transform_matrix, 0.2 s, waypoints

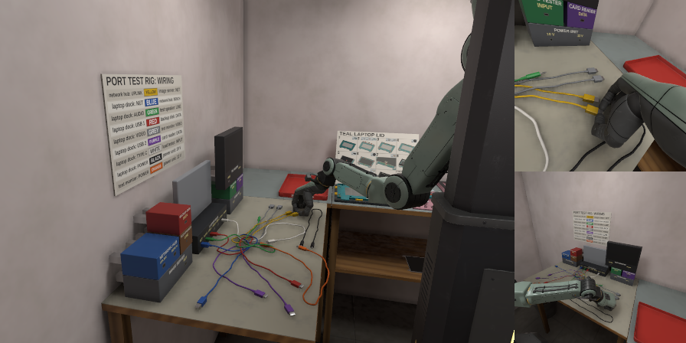R 549 448 -2, -21 17 -96, 80 60 -6, 0, tips 22 41 128, 24 68 131, 8 52 79, -13 50 71. Base. Camera -743 310 545, 94 23 -27, 24 -97 1
matrix: -0.569 0.796 -0.207 0.549 0.780 0.602 0.172 0.448 0.262 -0.064 -0.963 -0.002; gripper: 0.000; thumb: 0.022 0.041 0.128; index: 0.024 0.068 0.131; middle: 0.008 0.052 0.079; ring: -0.013 0.050 0.071
base: 0.000 0.000 0.000

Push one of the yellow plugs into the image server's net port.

matrix: -0.567 0.798 -0.204 0.548 0.786 0.598 0.158 0.448 0.248 -0.071 -0.966 0.006; thumb: 0.023 0.046 0.126; index: 0.025 0.064 0.128; middle: 0.008 0.053 0.076; ring: -0.013 0.050 0.069
